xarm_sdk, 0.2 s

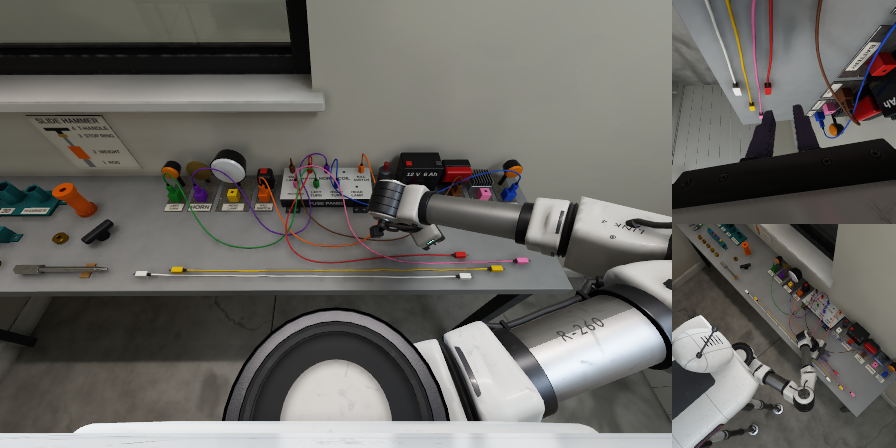R 597 -233 909, 21 -63 -75, 95 31 0, 24. Base. Head 0 55. Camera 242 0 1448, 57 0 -82, 0 -100 0
arm.set_servo_cartesian([597.2, -233.5, 908.9, 179.9, 41.6, 108.1])
arm.set_gripper_position(182)
base.move(0.0, 0.0, 0.0)
head.move(0.0, 54.9)

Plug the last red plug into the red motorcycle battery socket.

arm.set_servo_cartesian([593.6, -261.0, 874.9, 180.5, 50.1, 96.3])
base.move(0.0, -0.2, 0.0)
head.move(-0.1, 54.9)
